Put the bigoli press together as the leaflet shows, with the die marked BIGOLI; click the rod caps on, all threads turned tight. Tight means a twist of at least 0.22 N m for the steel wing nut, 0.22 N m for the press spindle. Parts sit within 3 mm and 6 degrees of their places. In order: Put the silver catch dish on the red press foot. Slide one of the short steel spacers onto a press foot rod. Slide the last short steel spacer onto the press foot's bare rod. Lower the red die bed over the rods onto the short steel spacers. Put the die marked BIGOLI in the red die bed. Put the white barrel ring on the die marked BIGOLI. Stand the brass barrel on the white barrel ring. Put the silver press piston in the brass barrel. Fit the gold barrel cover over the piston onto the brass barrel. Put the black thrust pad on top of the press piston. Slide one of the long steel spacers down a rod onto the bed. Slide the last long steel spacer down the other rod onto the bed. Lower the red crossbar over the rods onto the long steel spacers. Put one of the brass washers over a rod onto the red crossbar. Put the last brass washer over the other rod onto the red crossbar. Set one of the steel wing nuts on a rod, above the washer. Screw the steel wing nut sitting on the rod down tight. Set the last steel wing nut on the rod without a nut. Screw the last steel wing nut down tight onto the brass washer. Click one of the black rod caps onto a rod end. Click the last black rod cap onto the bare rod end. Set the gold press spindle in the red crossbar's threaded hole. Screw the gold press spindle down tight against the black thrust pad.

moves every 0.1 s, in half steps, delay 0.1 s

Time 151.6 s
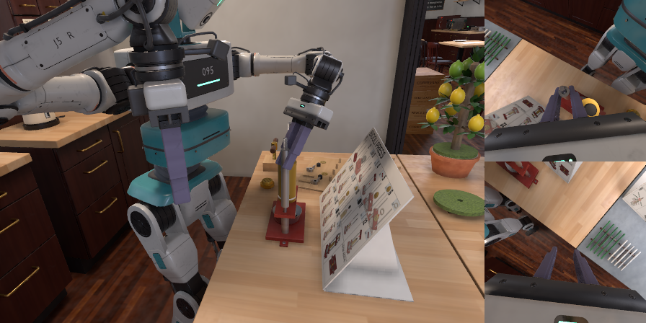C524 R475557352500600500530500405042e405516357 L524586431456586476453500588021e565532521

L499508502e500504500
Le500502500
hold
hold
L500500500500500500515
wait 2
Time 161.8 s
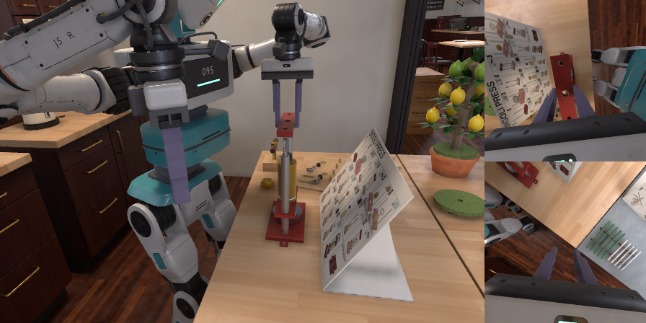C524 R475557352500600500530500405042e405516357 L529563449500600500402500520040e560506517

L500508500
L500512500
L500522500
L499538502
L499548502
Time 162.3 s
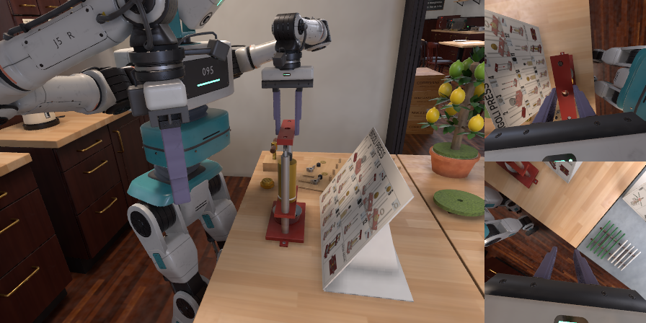C524 R475557352500600500530500405042e405516357 L530569448500600500402500520040e561508516

L500538500502500501500
L498520499
L500506500500500500500
hold
hold
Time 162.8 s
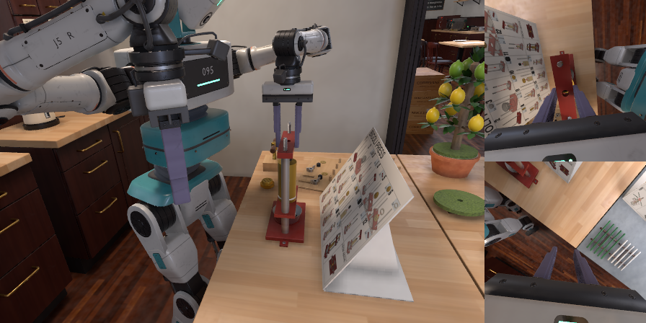C524 R475557352500600500530500405042e405516357 L530577449500600500402500520040e562513516

hold
L500500500500500500512
hold
hold
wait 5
L498490499
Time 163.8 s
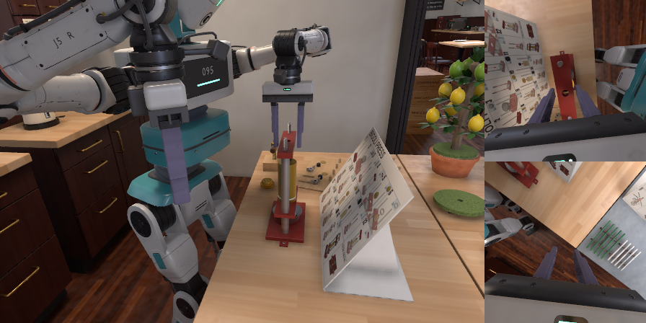C524 R475557352500600500530500405042e405516357 L530577449500600500402500520052e562513516

L498476499
L500464500e495476503
L503456503500498500500
L513452514500492500500
L523454529500482500500
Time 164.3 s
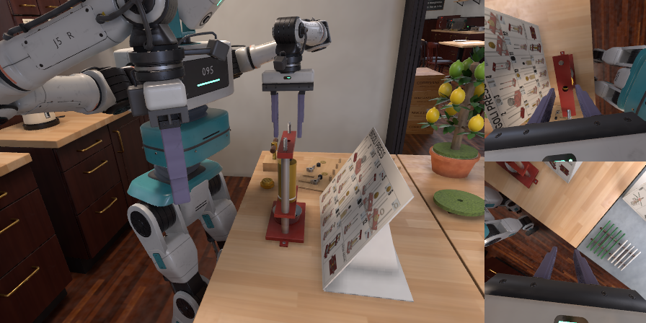C524 R475557352500600500530500405042e405516357 L530568449500600500402500519052e561509517

L542458552500468500500
L558464571500458500500
L562486578500456500500
L563512577502456501500e501512589
L560538572502458501500e498522584
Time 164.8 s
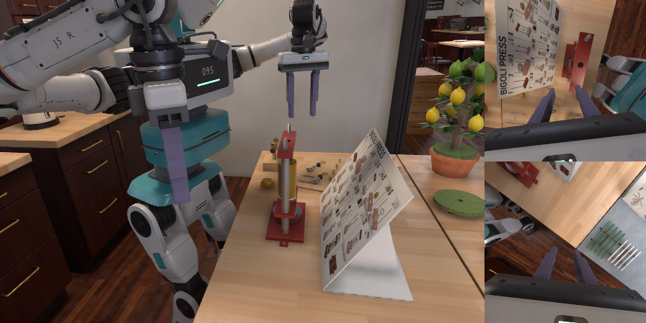C524 R475557352500600500530500405042e405516357 L543561466500600499401500485052e562507535

L557556567500460500500e495532581
L555570566500460500500
L553576566502462499500
L551578565502462499500
L553578564500462500500
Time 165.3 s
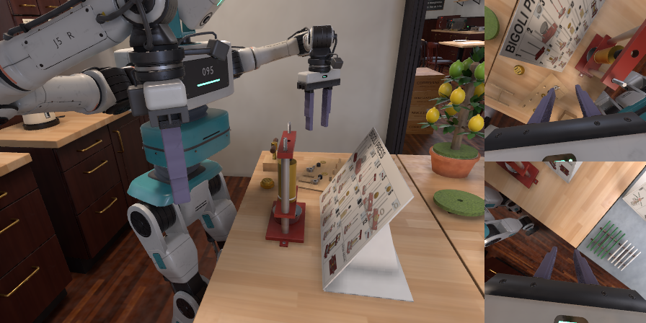C524 R475557352500600500530500405042e405516357 L559578484500600500414500449052e561516557

L553576564500462500500
L553576566501462498500
L553576564501462498500
L553576564501462498500
L551578565501462498500
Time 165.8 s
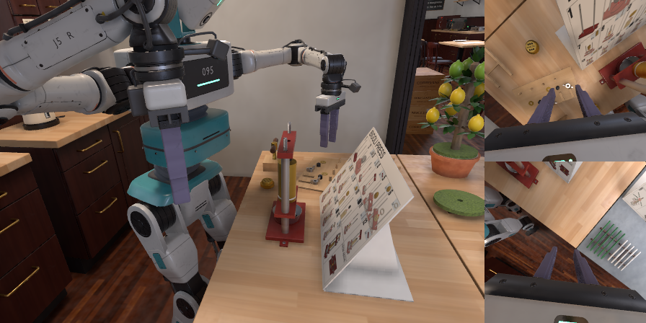C524 R475557352500600500530500405042e405516357 L573599502500600500438499422052e554526573

L552576563500462500500e482514528
L547566556500466500500e487508519
L540554546501472498500
L526540534501480498500
L517524521501488498500
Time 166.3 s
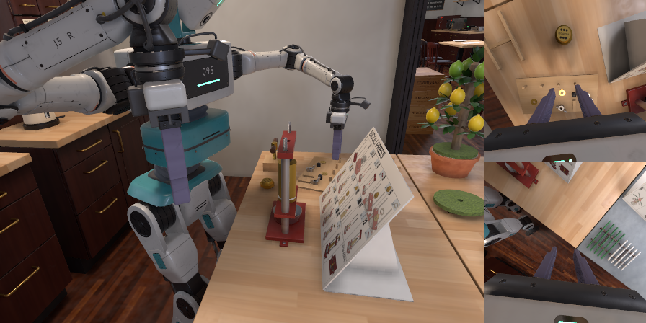C524 R475557352500600500530500405042e405516357 L585618517499600500465500406052e550531580

L508510510
L501504502500498500500
hold
hold
B499500500
B491500499
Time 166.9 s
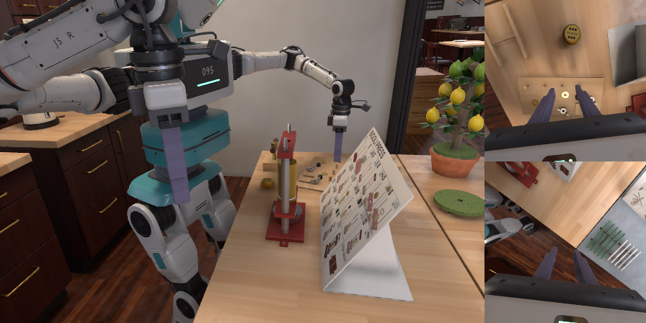C524 R475557352500600500530500405042e405516357 L587620519500600500469500405052e549531581

L500498500 B476500498
B460500496
B451500495
B449500495
B456500496
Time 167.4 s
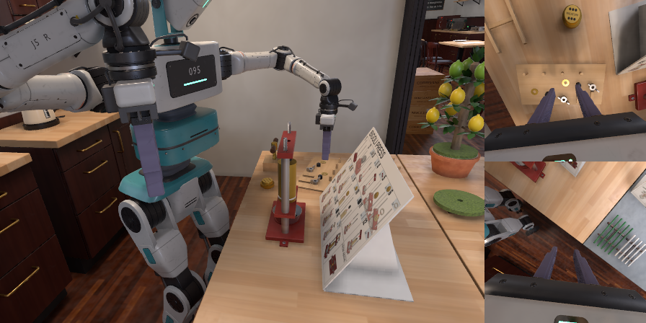C524 R461557360500600500529500404042e391516366 L574620526500600500468500405052e538531588

B469500497
B485500499
hold
hold
hold
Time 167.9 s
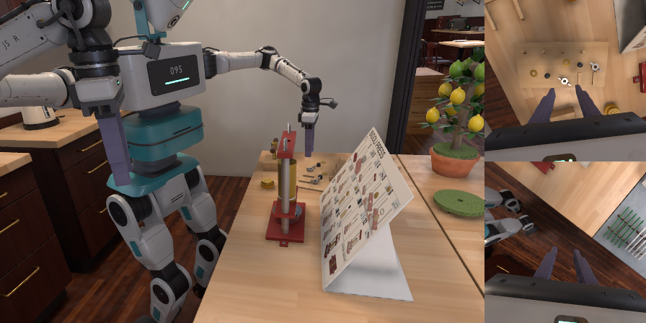C524 R448557368501600500528500404042e378516374 L563620533500600500467500406052e526531595

hold
hold
hold
L510504511500494500489
L521510524500484500500
